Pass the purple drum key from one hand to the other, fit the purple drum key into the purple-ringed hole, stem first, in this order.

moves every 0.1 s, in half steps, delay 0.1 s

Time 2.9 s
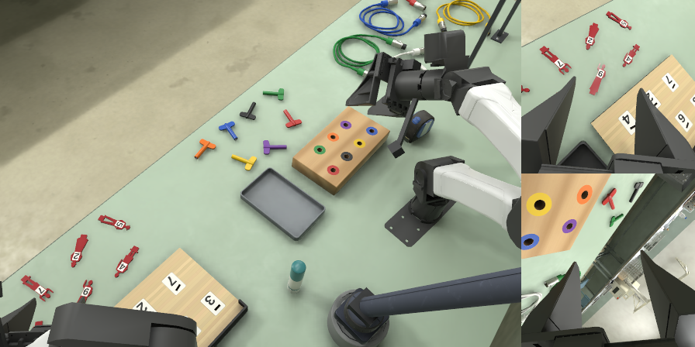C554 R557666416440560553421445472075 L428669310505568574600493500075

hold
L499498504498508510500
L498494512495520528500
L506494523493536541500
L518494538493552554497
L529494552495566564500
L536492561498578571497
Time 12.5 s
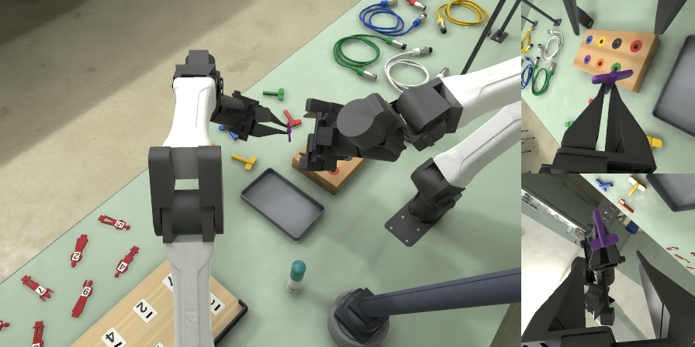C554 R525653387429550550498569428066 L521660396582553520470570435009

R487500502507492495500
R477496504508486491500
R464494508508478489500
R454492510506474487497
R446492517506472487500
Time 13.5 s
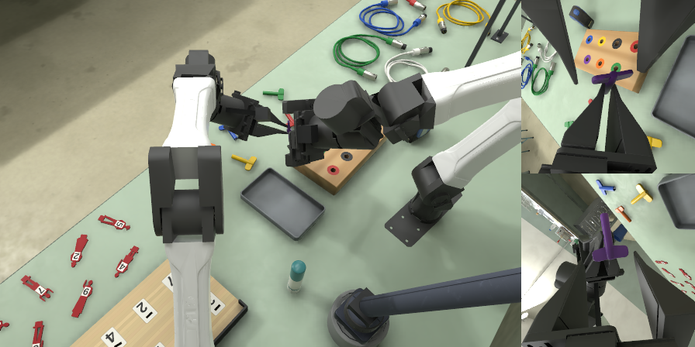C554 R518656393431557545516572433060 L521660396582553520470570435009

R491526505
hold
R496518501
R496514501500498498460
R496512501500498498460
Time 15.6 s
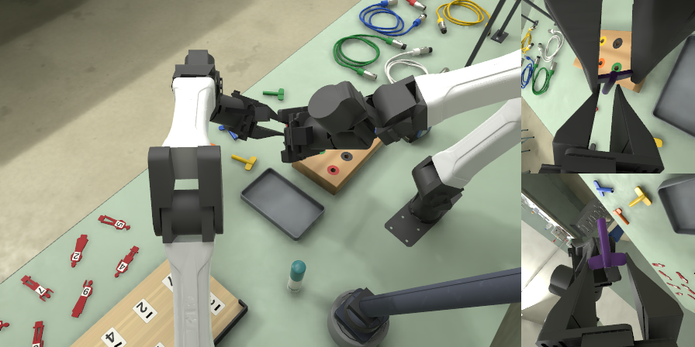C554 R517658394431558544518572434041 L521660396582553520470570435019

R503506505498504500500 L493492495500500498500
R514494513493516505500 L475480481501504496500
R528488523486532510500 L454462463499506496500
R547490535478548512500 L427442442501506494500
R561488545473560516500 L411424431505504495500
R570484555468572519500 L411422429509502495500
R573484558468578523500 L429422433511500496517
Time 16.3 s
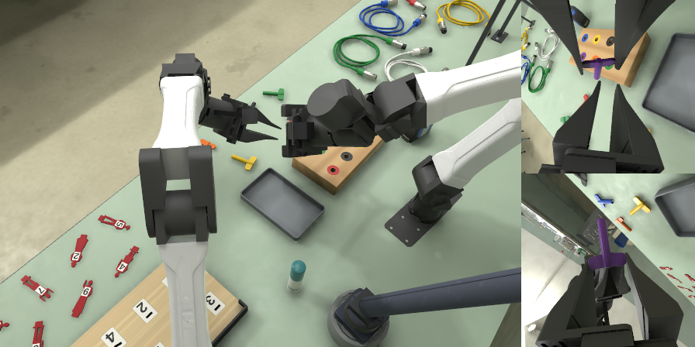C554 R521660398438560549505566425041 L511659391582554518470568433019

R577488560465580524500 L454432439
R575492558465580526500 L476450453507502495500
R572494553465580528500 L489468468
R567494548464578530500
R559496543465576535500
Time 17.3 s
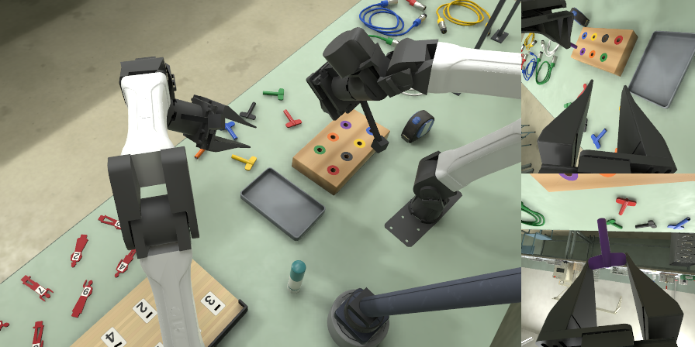C554 R544661417472569567429532438041 L502653384582553520471570435036

R541524546482566533500
R533536542487556530500
R524548535490544525500
R516558523493530517500
R508556510494518511500
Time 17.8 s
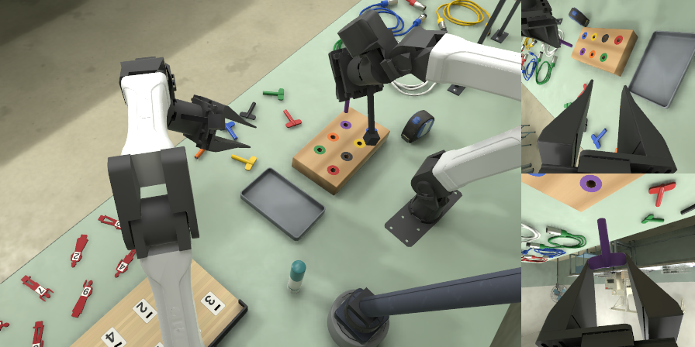C554 R554665426488572569406515468041 L502653384582553520471570435036

R501544504495508507500
hold
R493514505
hold
hold
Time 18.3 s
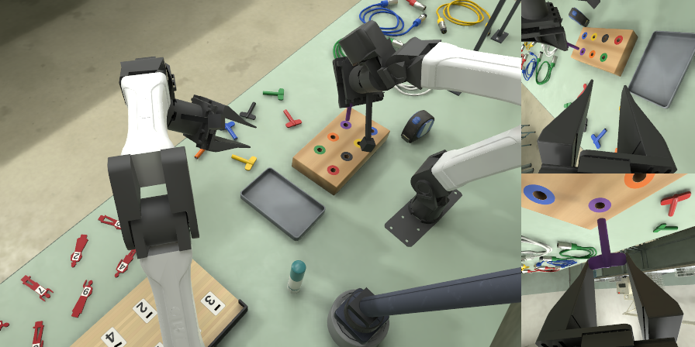C554 R556671427491573567404512474041 L502653384582553520471570435036

R498516502498500500500
R500524502498498498500
R500528500497496495500
R502530500
R502524500497498495500
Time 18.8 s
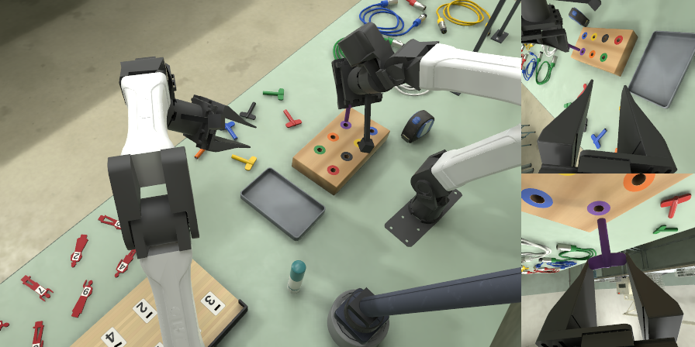C554 R556673427491574567404513474041 L502653384582553520471570435036

R500518502
R498514502498498500500
hold
hold
R500512502500500500500
R501514504502502502500
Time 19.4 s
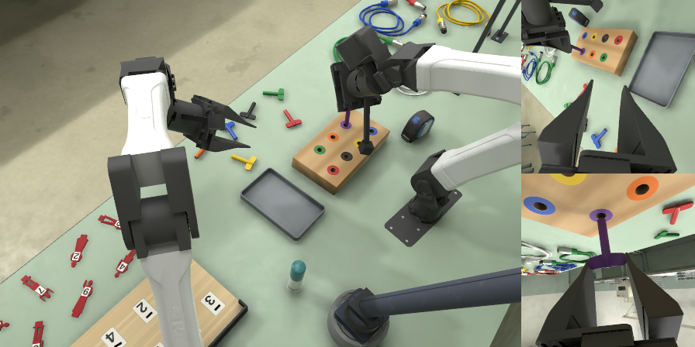C554 R556675427492575566405514473041 L502653384582553520471570435036

R501518504
R499518504
R499518506
R495516507
R497520508500502500500
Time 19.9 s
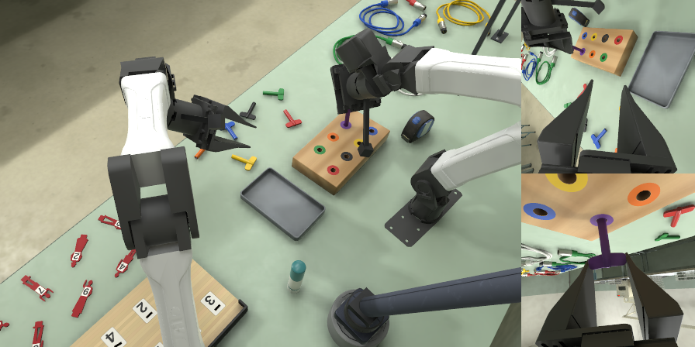C554 R556676427492574566405514474041 L502653384582553520471570435036

R497522506
hold
hold
hold
R495502503509502508500
R495496505516504513500
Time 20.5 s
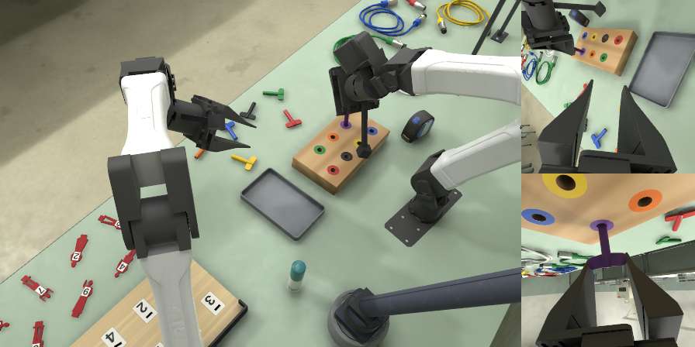C554 R556678427493575566405514474041 L502653384582553520471570435036

R495498503519504518500
R499500504519504518500
R497504504518504515500
R499510504514504513500
R500518502511504508500
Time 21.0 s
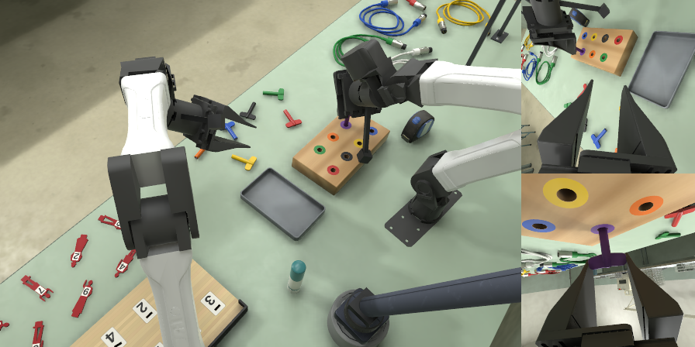C554 R557679426489570570404510474041 L502653384582553520471570435036

R502524500508504503500
R502522500
R504518499504502501500
hold
hold
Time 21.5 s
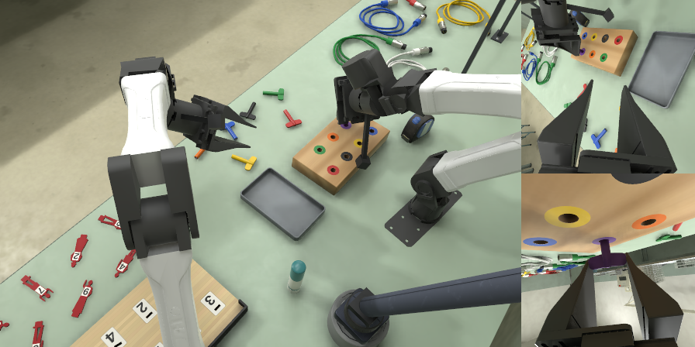C554 R557682426488568572404509475041 L502653384582553520471570435036

R504510499500502500519
hold
hold
hold
R502506498
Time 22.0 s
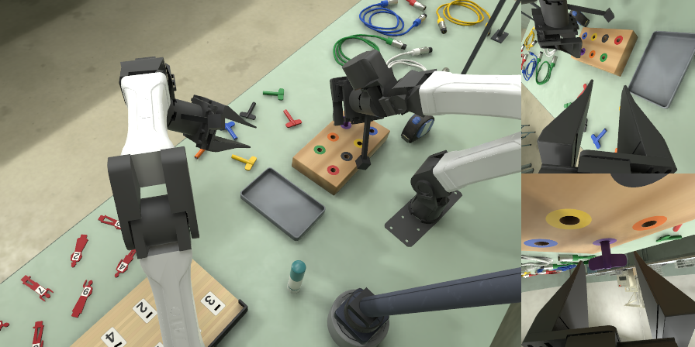C554 R557683426488568572404509475060 L502653384582553520471570435036

R503494496
R504476490
R505444485
R506412477
R502386476
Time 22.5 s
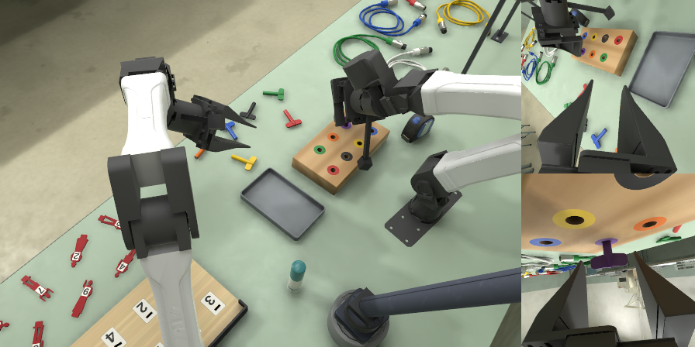C554 R558681425488569571404510474060 L502653384582553520471570435036

R506386475
R515414474
R525448474
hold
hold
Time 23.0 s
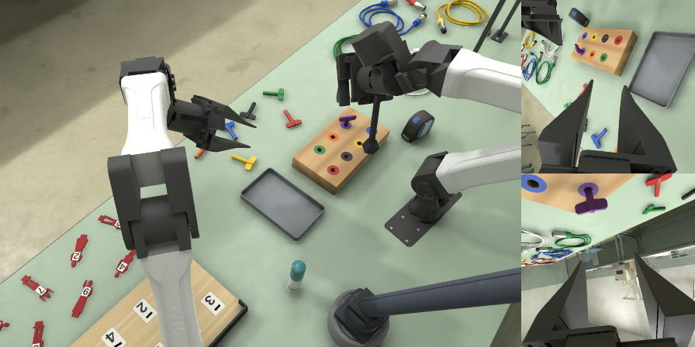C554 R556664422485567573404507474060 L502653383582553520471570435036

hold
hold
hold
R502484500504504501500
hold
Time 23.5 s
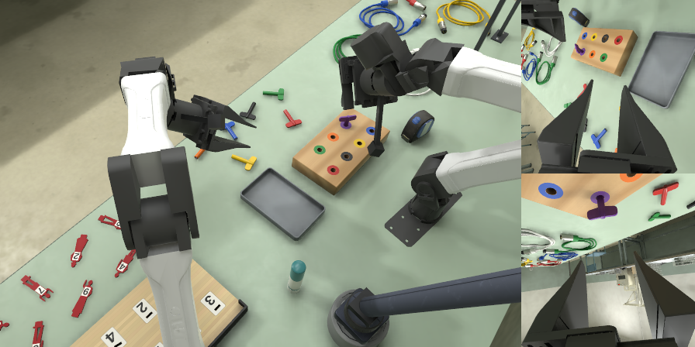C554 R558665420488569571404509474060 L502653383582553520471570435036

hold
hold
hold
hold
hold
